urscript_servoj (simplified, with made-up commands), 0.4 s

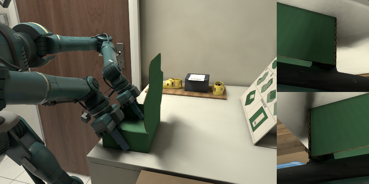R joints 90 15 -109 101 -127 73 -81, 498 -10 19, 53 -1 -85, 4 100 1, 6. L joints 85 51 -104 116 -133 64 -104, 503 197 21, 54 -1 -84, 3 100 1, 6. Torso joints 346. Base. Camera 670 -524 382, -23 92 -33, 97 23 -3
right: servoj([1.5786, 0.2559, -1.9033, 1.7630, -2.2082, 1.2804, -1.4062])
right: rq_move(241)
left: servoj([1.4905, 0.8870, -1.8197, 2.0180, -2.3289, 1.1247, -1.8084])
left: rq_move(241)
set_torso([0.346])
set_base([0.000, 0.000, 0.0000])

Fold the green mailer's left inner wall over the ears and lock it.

right: servoj([1.5756, 0.2548, -1.9064, 1.7592, -2.2137, 1.2754, -1.4043])
right: rq_move(243)
left: servoj([1.4758, 0.8754, -1.8287, 1.9988, -2.3373, 1.1104, -1.8042])
left: rq_move(242)
set_torso([0.344])
set_base([0.000, 0.000, -0.0002])
